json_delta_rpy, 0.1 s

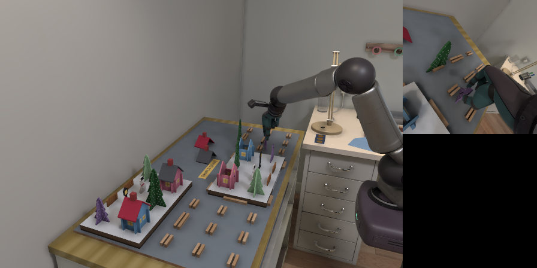R 524 -241 79, 0 0 -100, 40 -92 0, 10, tips 15 27 124, 16 61 126, 6 44 71, -10 40 63, -21 39 56. Base. Camera 282 1044 631, 36 -85 -39, -92 -39 0

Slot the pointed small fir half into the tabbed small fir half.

{"arm": {"position": {"x": -0.8, "y": 1.2, "z": 12.3}, "rotation": {"roll": -0.2, "pitch": -0.1, "yaw": 3.4}, "grip": 0.00, "ring": {"ring_x": 0.1, "ring_y": -0.1, "ring_z": -1.3}}}
